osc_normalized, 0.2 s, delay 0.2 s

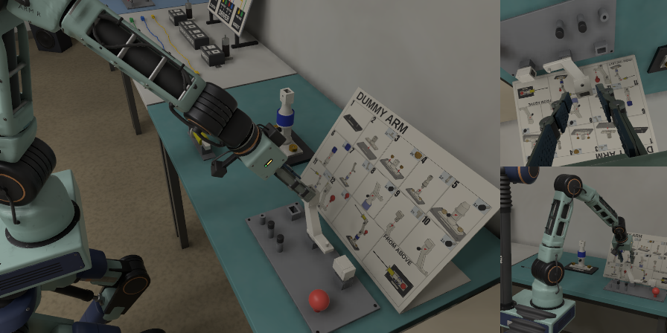R 540 -202 171, 63 -4 -78, -1 100 -5, 48. Base. Camera 203 -707 716, 32 70 -64, 91 -41 0

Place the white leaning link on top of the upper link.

[0.064, -0.007, -0.086, 0.000, 0.000, 0.000, 0.31, 0.000, 0.000, 0.000]
